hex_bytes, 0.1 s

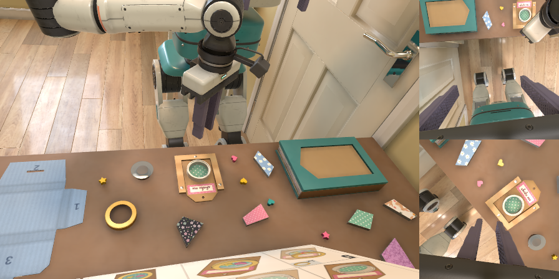R 41 428 451, -1 100 1, -59 0 -81, 29. L 167 198 617, 0 100 0, -96 0 -27, 128. Camera 509, 9 71 69, 99 -13 0

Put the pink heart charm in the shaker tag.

8DB7618297F07FC94DC6F800800800800800800000
